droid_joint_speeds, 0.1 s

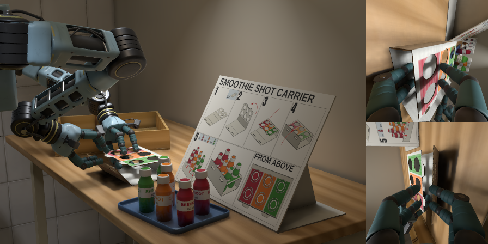R joints 84 -8 -130 123 -155 107 142, 336 13 70, 84 2 -54, -54 -2 -84, 16, tips 19 -20 131, 19 12 129, -19 12 128, -19 -20 131. L joints 62 52 -94 96 -53 36 -80, 439 66 38, 2 -80 -60, 0 -60 80, 46, tips 19 31 131, 19 -31 131, -19 -31 131, -19 31 131. Torso joints 805. Base. Camera -201 -1397 471, 48 85 -21, 87 -49 -3

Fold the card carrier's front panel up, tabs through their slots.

[0.09, 0.00, -0.05, 0.02, -0.10, 0.01, -0.01, 0.83, 0.000, 0.000, 0.000, 0.000, 0.023, -0.002, 0.000, 0.021, 0.006, 0.000, 0.000, 0.000, 0.00, 0.00, 0.00, 0.00, 0.00, 0.00, 0.00, 0.40, 0.000, 0.000, 0.000, 0.000, 0.000, 0.000, 0.000, 0.000, 0.000, 0.000, 0.000, 0.000, 0.000, 0.000, 0.000, 0.00]
